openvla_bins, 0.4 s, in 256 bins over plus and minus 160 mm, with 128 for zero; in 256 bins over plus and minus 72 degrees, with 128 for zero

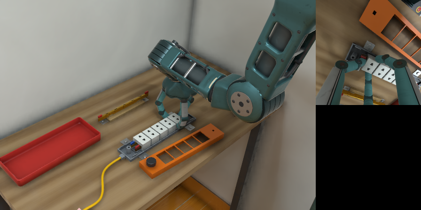R 55 36 1117, -5 79 61, -71 40 -58, 32, tips 0 -15 151, 25 14 152, -25 14 152. Base. Camera 733, 5 -79 -61

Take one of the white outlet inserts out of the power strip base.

128 116 118 128 128 128 29 128 128 128 128 128 128 128 129 129 128 128 128
